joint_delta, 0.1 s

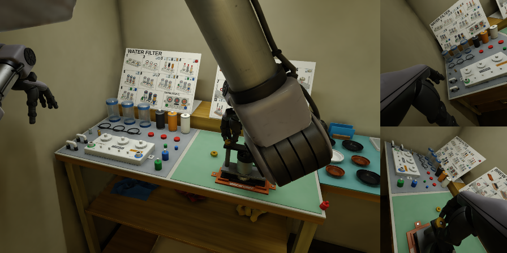R joints -11 31 102 41 -54 -18, 416 -392 156, -1 0 -100, 93 35 -1, 19, tips 14 30 123, 22 66 125, 5 63 124, -12 41 57, -27 39 53. L joints -5 -12 117 -9 -74 -5, 436 223 236, 0 0 -100, -100 0 0, 96, tips 15 12 123, 26 -105 124, 5 -106 125, -16 -106 122, -40 -102 103. Torso joints 720. Base. Camera -274 -277 569, 88 2 -47, 3 -100 1

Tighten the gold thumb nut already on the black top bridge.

R483413518237507798485t502511497i499492498m500497499r500501499l500501498 L501500499499501500500 B500500500
